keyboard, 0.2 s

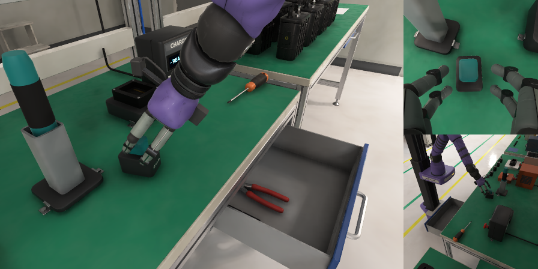R -112 294 398, -56 81 16, 28 0 96, 62, tips 18 -40 147, 18 39 147, -18 39 147, -18 -39 147. Camera 1166, -2 58 82, 100 3 0

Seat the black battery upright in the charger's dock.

> a7 f12 s1 x1 index 0 -2 0 middle 0 -2 0 ring 0 2 1
